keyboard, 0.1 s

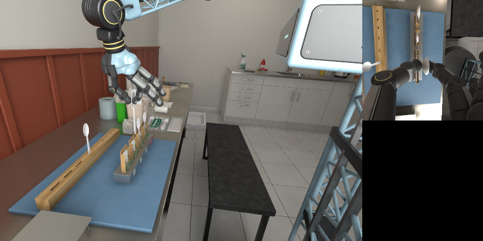R -166 193 660, 15 93 33, 98 -11 -14, 0, tips 0 -13 176, 30 110 168, 0 10 179, -30 111 168. Base. Camera 482, 2 37 93, 100 -7 0

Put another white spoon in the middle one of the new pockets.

> d1 f1
